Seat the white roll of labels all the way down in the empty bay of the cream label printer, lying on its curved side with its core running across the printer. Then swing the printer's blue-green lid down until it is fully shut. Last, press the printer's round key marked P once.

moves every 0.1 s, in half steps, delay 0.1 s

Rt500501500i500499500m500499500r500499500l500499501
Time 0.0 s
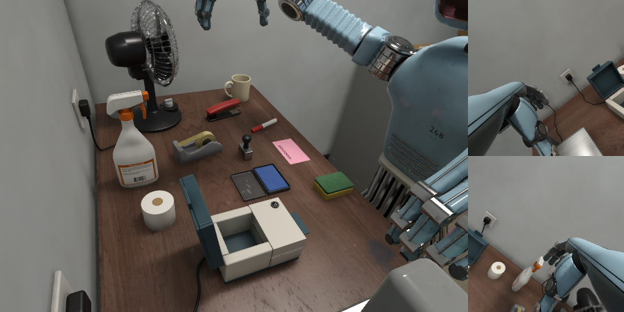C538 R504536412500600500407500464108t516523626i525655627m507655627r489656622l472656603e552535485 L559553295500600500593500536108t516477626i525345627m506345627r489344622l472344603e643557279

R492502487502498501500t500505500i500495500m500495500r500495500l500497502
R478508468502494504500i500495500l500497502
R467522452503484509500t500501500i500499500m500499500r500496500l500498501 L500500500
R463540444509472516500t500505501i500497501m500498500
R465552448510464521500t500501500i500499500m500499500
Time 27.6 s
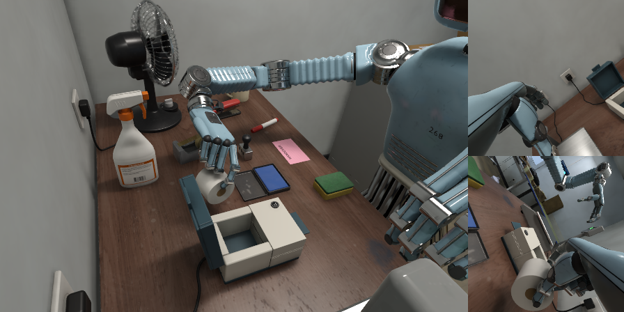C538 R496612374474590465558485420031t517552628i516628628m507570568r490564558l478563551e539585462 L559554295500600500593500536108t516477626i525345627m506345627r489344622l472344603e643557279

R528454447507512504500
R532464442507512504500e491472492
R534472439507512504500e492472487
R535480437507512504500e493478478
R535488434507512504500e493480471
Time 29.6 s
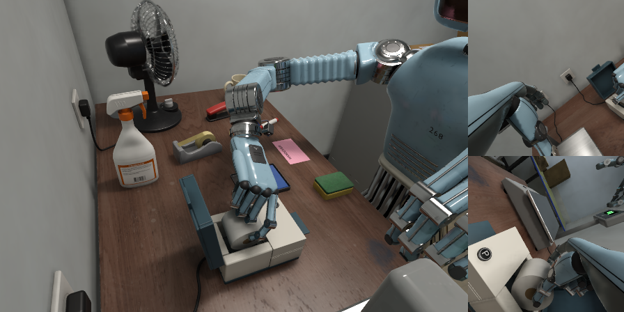C538 R512614342462591484540501408031t517552628i516628628m507570568r490564558l478563551e536580451 L559554295500600500593500536108t516477626i525345627m506345627r489344622l472344603e643557279

R500524500t500503500i501494500m500500499
R502514501t500499500i500501500m500500499
R502504501t500496500i500503500m500500499
R502496501t500495500i500504500m500499500
Rm500500501
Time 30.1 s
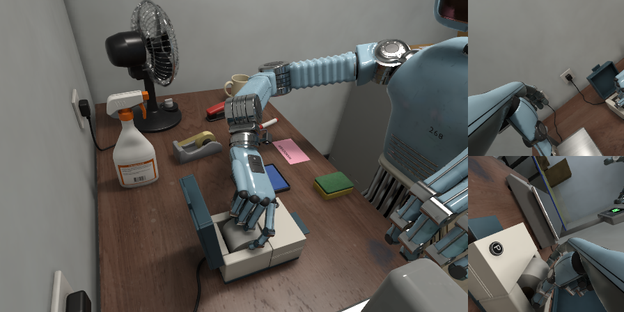C538 R512618342461591484540501408036t517549628i516632628m507570568r490564558l478563551e537583451 L559553295500600500593500536108t516477626i525345627m506345627r489344622l472344603e643557279

Rt500497500m500500503r500500502l500500502
Rt499498500m500502504r500499506l502497505
Rt499498499m500499508r500499504l501499504
R500496500t499497499m500499511r501499511l501499509
R500476500t500502500i500495500m500499507r501500508l501500506
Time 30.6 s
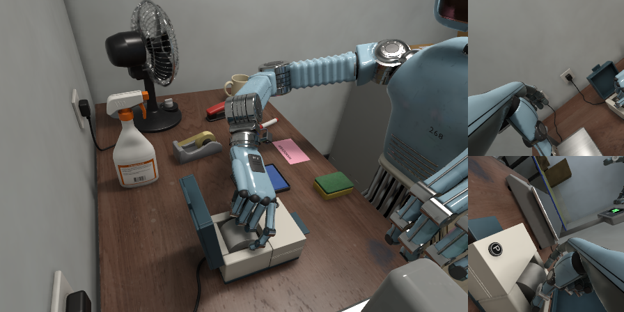C538 R512618342461591484540501408041t517544628i517634628m507569575r490563563l479561556e537583451 L559554295500600500593500536108t516477626i525345627m506345627r489344622l472344603e643557279

R496452499t500504500i500496500m500500505r500500506l501500505e493468496
R488428497502502501500t500512500i500489500
R482414495501506503500t499511500i499489500
R472410491499514509500t499512499i499489499l501500500
R463412490500522514500i500500499
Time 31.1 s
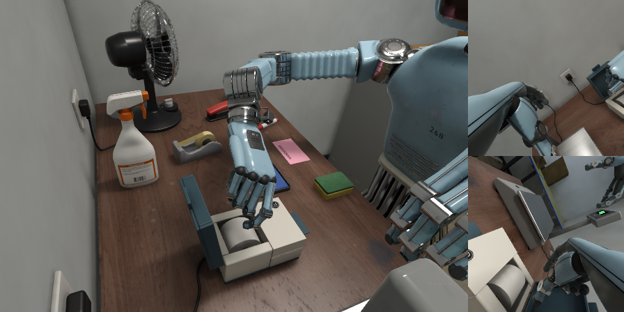C538 R509601341459590486537502407025t517554628i516621628m507570582r491563571l479561563e535575449 L559554295500600500593500536108t516477626i525345627m506345627r489344622l472344603e643557279

R457418485501526517500t500502500i501498500m500499498r500500499l501500499
R451426484501528517500t499504499i500495500m500499500r500500501l501500500
R449442483499530519500t499502500i500497500m501499499r499500500
R447458482499528519500t499503500i500498500m501499497r500500497l500500498e501460474
R445482482501524517500i500499500m500499500r500501500l501500500
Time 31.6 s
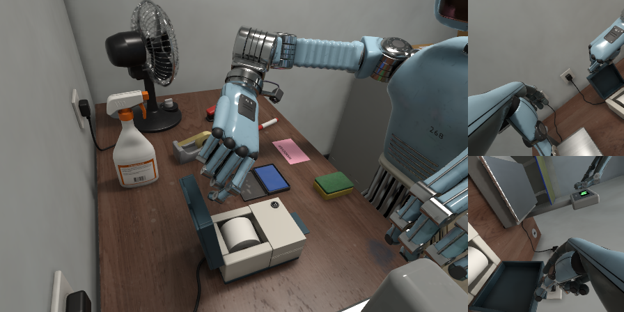C538 R495581337444583499511506401017t517560627i516616627m507570582r490563571l480561562e534561444 L559554295500600500593500536108t516477626i525345627m506345627r489344622l472344603e643557279

R446506483500520514500t499502500i500497500m500499497r500500499l501500499
R461524486t499500500i500499500m500499500r500500502l501500501
R478528493499504504500t499502500i500498500m501499497r500500499l500500499
R491520499t499499500m500499500r500500501l500500501
R497508501t499501500i500497500m500499497r500500498l501500499
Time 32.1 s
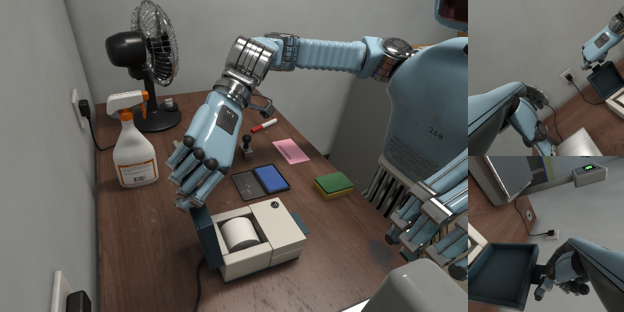C538 R484584334437578506498507400014t517562628i516614627m507569581r491563570l479561562e535559437 L559554295500600500593500536108t516477626i525345627m506345627r489344622l472344603e643557279

Rm500499496r500500497l501500497
Rm501499496r500500496
R503500502498498499500t499499499i500501500m501500501r499500502l500500502
R510498507497494498500t499502499i500503500r499500503l500500502
R518498509494486498500l500500502
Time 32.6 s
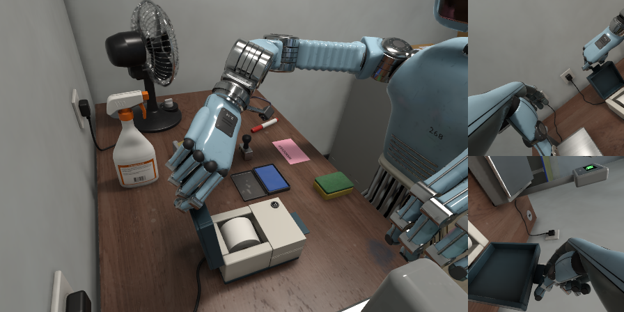C538 R484585334438578505500506400014t517561627i516612627m507570581r491562569l479561561e535560437 L559554295500600500593500536108t516477626i525345627m506345627r489344622l472344603e643557279

R525494517493476500500m500499500r500501502l501500501
R533492519491466499500
R536490522496450499500l501500501
R543490519503438502500
R558494510511440505500
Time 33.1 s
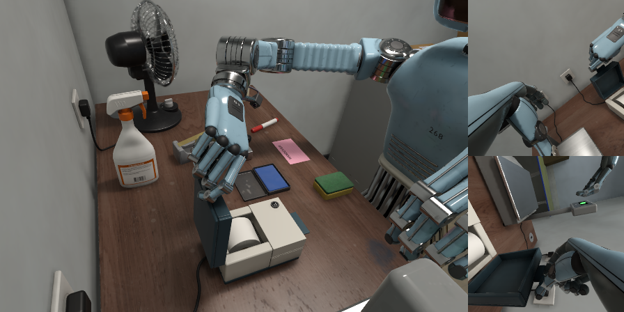C538 R493583338440578480533501405013t517563627i516615627m507570581r491563572l479561563e534564446 L559554296500600500593500536108t516477626i525345627m506345627r489344622l472344603e643557279

R573502503519446508500
R581510509527456511500
R581522519530468513500e501478498
R574532526530484516500e502476516
R567538533528496516500e500478522
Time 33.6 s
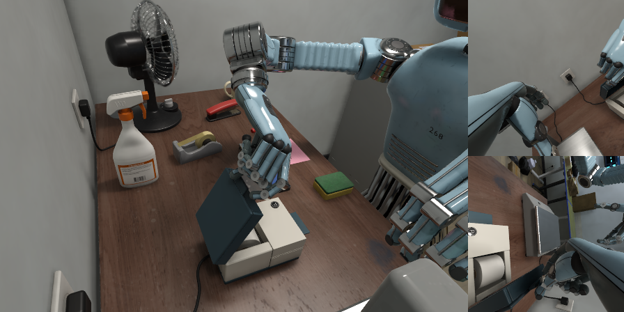C538 R513586341442577473566524429013t517563627i516615627m507570581r491563572l479561563e534563443 L559554295500600500593500536108t516477626i525345627m506345627r489344622l472344603e643557279

R561544531522508514500
R555550525518518512500
R550554519514524512500
R542558516511524509500
R533558512507524507500
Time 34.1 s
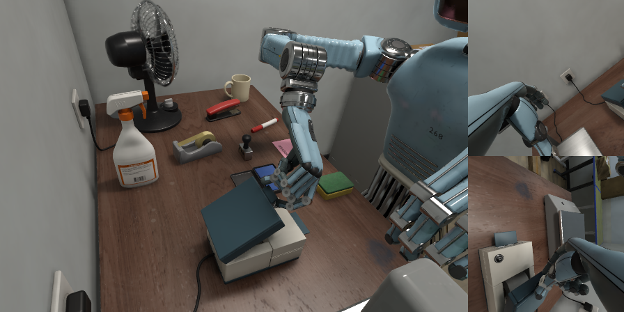C538 R527599349430571495551545427013t517563627i516615627m507570581r491563572l479561563e535559449 L559554295500600500593500536108t516477626i525345627m506345627r489344622l472344603e643557279

R526554508504522508500
R519546503501518506500
R513536502501514503500
R509526501501510503500
R506518502501506503500
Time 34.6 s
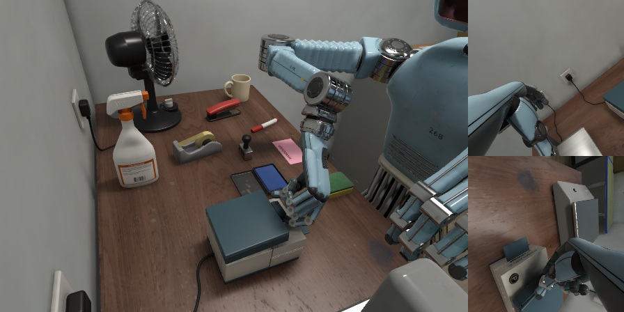C538 R532612351426567510534550420013t517563627i516615627m507570581r491563572l479561563e534563446 L559554295500600500593500536108t516477626i525345627m506345627r489344622l472344603e643557279

R503510502
R502506501500502500500
R502504501
hold
R500502500
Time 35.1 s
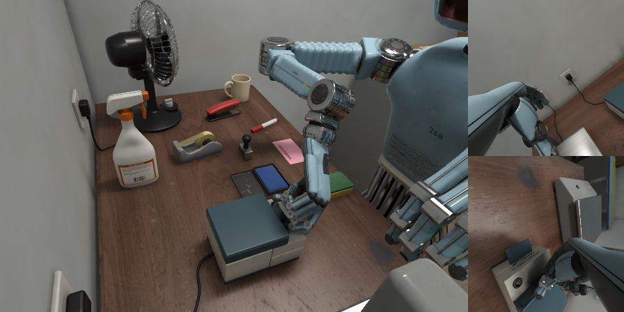C538 R533614351426566512532550419013t517563627i516615627m507570581r491563572l479561563e534565446 L559554295500600500593500536108t516477626i525345627m506345627r489344622l472344603e643557279

R500502500500502500500
R502502501
hold
R502502501
hold
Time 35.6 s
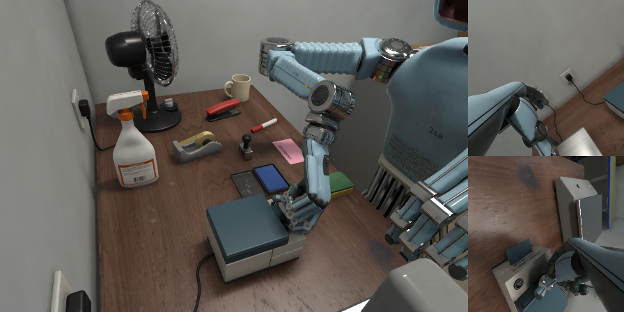C538 R533615351426566513531550419013t517563627i516615627m507570581r491563572l479561563e534565445 L559554295500600500593500536108t516477626i525345627m506345627r489344622l472344603e643557279

R500502500500502500500
R500502500
hold
R502500501
hold
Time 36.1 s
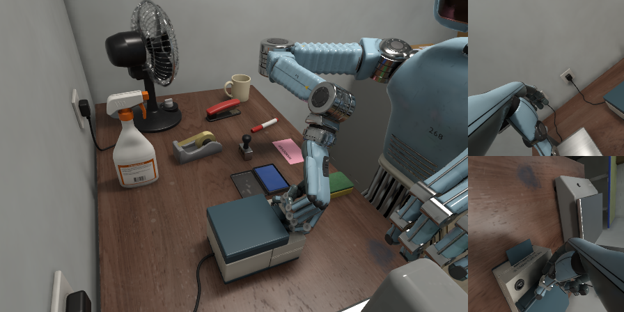C538 R533615351426566514530550419013t517563627i516615627m507570581r491563572l479561563e534566445 L559554295500600500593500536108t516477626i525345627m506345627r489344622l472344603e643557279

hold
R512498508
R521494519502500501500
R518488538508500503500
R508484553514498504500
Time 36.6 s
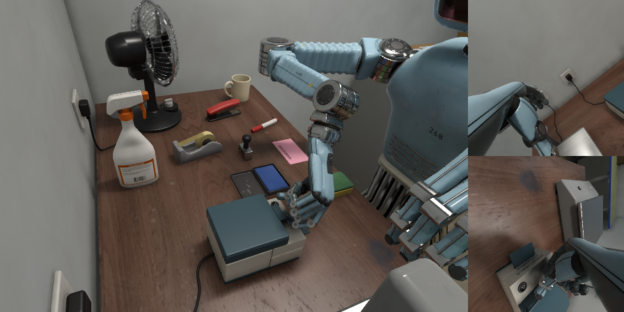C538 R536615354426566514530551420013t517563627i516615627m507570581r491563572l479561563e534565446 L559554295500600500593500536108t516477626i525345627m506345627r489344622l472344603e643557279

R489488553516498506500
R477496542514500504500
R476506525511500502500
R481512511506500502500
R489516505
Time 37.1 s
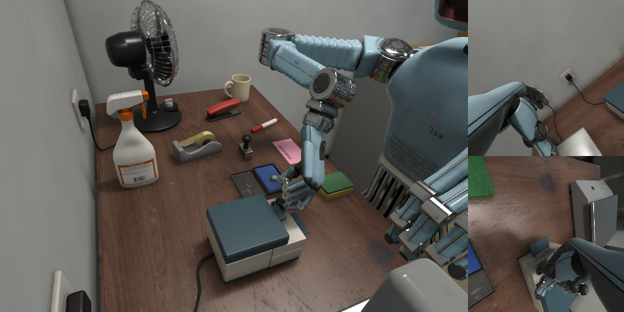C538 R532613365423561520529561426013t517563627i516615627m507570581r491563572l479561563e535561452 L559554296500600500593500536108t516477626i525345627m506345627r489344622l472344603e643557279

R496514502
R500510500
hold
R501494503i500501501e501488503
R501486503i500502501
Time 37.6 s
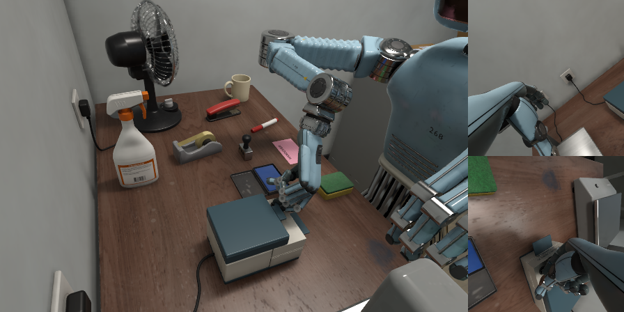C538 R531615365423560521528561426012t517563627i516613627m507570581r491563572l479561563e535562453 L559554295500600500593500536108t516477626i525345627m506345627r489344622l472344603e643557279

R500486500
hold
hold
R502500501
R502496501
R501478506
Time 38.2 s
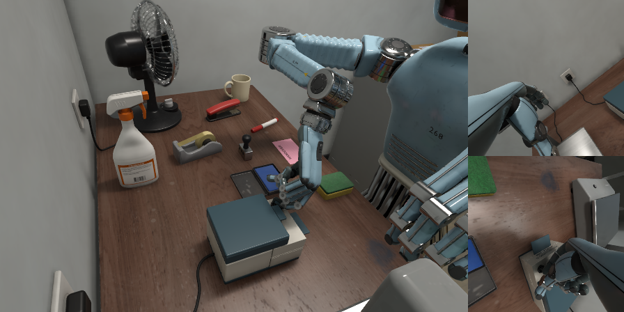C538 R531613365423560521528562426013t517563627i516614628m507570581r491563572l479561563e535560453 L559554295500600500593500536108t516477626i525345627m506345627r489344622l472344603e643557279

R502456511t499494501i500506500
R509438526t499483501i500518500
R514426541t499477500i500524500
R516428552
R518436553
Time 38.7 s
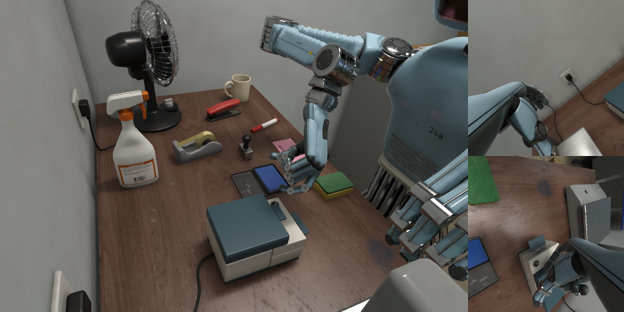C538 R533601371423560521528561426036t517548628i516632628m507569582r491563572l479561563e536553458 L559554295500600500593500536108t516477626i525345627m506345627r489344622l472344603e643557279

R514448543
R510462531
R506480516t500499500
R501494506
hold
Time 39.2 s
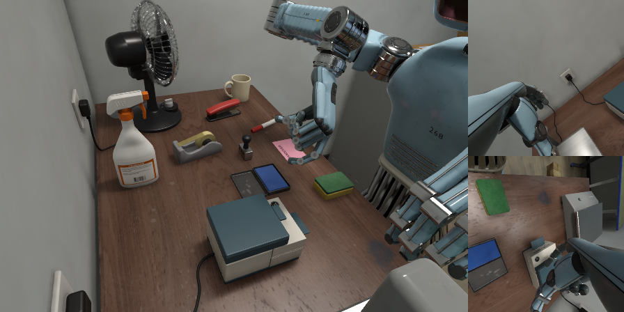C538 R536588381423560520528561426049t516539627i516640628m507569582r491563572l479561563e540546467 L559554296500600500593500536108t516477626i525345627m506345627r489344622l472344603e643557279

hold
hold
hold
hold
hold
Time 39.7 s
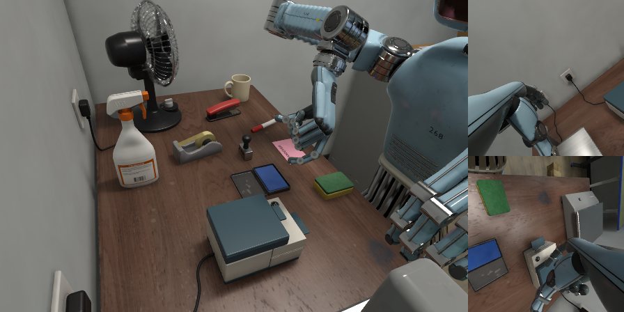C538 R536588381423560521528562426050t516538627i516640628m507569582r491563572l479561563e540546467 L559554295500600500593500536108t516477626i525345627m506345627r489344622l472344603e643557279

hold
hold
hold
hold
hold
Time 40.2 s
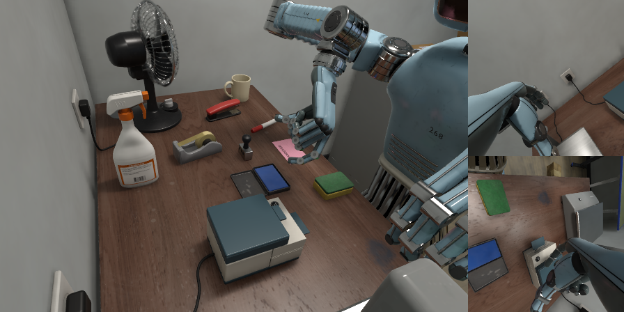C538 R536588381423560521528562426050t516538627i516640628m507569582r491563572l479561563e540546467 L559554295500600500593500536108t516477626i525345627m506345627r489344622l472344603e643557279

done
